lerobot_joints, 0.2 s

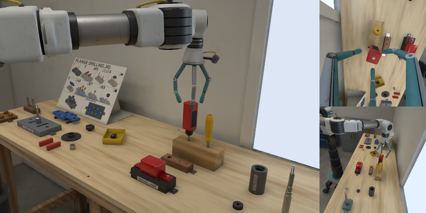R joints 93 20 -93 71 93 -89 -120, 697 -94 226, 0 0 -100, -99 16 0, 80, tips 0 -46 200, 40 23 199, -40 23 200. Torso joints 477. Base. Camera -68 -851 567, 60 74 -32, 78 -62 2
{"j1.pos": 93.2, "j2.pos": 20.3, "j3.pos": -93.3, "j4.pos": 71.5, "j5.pos": 93.3, "j6.pos": -88.8, "j7.pos": -119.7, "grip.pos": 46, "thumb_x.pos": 0.0, "thumb_y.pos": -46.5, "thumb_z.pos": 199.5, "index_x.pos": 39.7, "index_y.pos": 23.3, "index_z.pos": 199.5, "middle_x.pos": -40.0, "middle_y.pos": 23.2, "middle_z.pos": 199.8, "t1.pos": 476.7, "forward.pos": 0.0, "left.pos": 0.0, "turn_left.pos": 0.0}

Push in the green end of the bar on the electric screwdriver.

{"j1.pos": 88.4, "j2.pos": 19.7, "j3.pos": -95.6, "j4.pos": 70.0, "j5.pos": 90.3, "j6.pos": -83.6, "j7.pos": -128.3, "grip.pos": 45, "thumb_x.pos": 0.0, "thumb_y.pos": -46.0, "thumb_z.pos": 199.6, "index_x.pos": 40.4, "index_y.pos": 22.7, "index_z.pos": 199.5, "middle_x.pos": -40.1, "middle_y.pos": 23.3, "middle_z.pos": 199.9, "t1.pos": 478.2, "forward.pos": 0.0, "left.pos": -0.1, "turn_left.pos": 0.0}
